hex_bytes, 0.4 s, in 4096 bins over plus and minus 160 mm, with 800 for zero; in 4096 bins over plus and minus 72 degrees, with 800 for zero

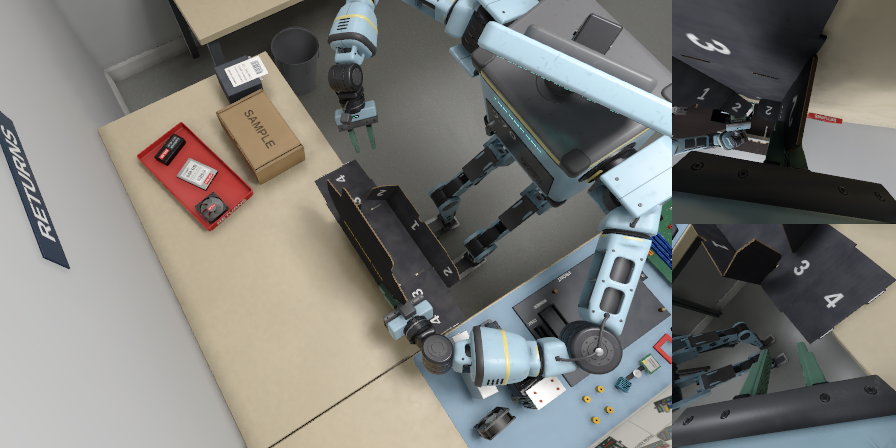R 84 1084 650, 28 82 -49, -96 26 -12, 36. L 126 1072 231, -47 38 80, -86 0 -51, 2. Base. Camera 1958, 0 94 35, 100 0 0

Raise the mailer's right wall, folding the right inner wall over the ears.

6F27E8A9F8037F87891C5800800800800800800FFF800800800
